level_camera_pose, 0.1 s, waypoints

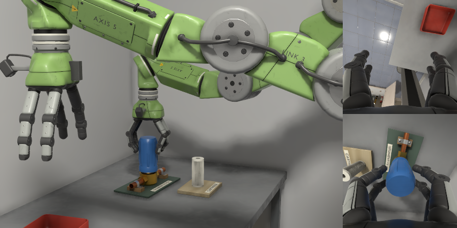R -70 336 1365, 0 100 0, -97 0 25, 53, tips 19 -35 147, 18 35 146, -18 35 147, -18 -35 147. L -194 174 753, 0 100 0, 17 0 98, 126, tips 18 74 147, 18 -74 147, -18 -74 147, -18 74 147. Base. Camera 1318, 0 17 99, 100 0 0
R482584591500600500403500525053t500500500i500500500m500500500r500500500 L452544438500600500517500598126t500500500i500500500m500500500r500500500 B500500500

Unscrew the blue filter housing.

R482584591500600500403500525043t499505500i500495501m500495500r500505500
